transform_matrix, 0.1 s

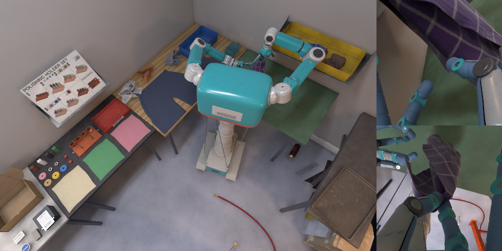R 386 -126 1192, 0 -1 -100, -74 -67 1, 0, tips 0 -4 124, 83 0 119, 0 5 128, -85 0 118. L 423 -66 1026, -6 -98 -19, -100 7 -5, 26, tips 0 20 124, 94 0 111, 0 -20 123, -94 0 110. Base. Camera -792 -85 2350, 40 22 -89, 35 -93 -8
right matrix: 0.671 -0.742 -0.002 0.386 -0.742 -0.670 -0.006 -0.126 0.003 0.005 -1.000 1.192; gripper: 0.000; thumb: 0.000 -0.004 0.124; index: 0.083 0.000 0.119; middle: 0.000 0.005 0.128; ring: -0.085 0.000 0.118
left matrix: -0.060 -0.997 -0.057 0.423 -0.188 0.067 -0.980 -0.066 0.980 -0.048 -0.191 1.026; gripper: 0.026; thumb: 0.000 0.020 0.124; index: 0.094 0.000 0.111; middle: 0.000 -0.020 0.123; ring: -0.094 0.000 0.110
base: 0.000 0.000 0.000

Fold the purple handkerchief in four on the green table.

right matrix: 0.671 -0.741 -0.002 0.386 -0.741 -0.671 -0.006 -0.126 0.003 0.005 -1.000 1.193; thumb: 0.000 0.016 0.112; index: 0.085 0.000 0.117; middle: 0.000 -0.026 0.107
left matrix: -0.060 -0.997 -0.058 0.422 -0.187 0.068 -0.980 -0.067 0.981 -0.048 -0.190 1.026; gripper: 0.027; index: 0.096 0.000 0.108; ring: -0.096 0.000 0.108
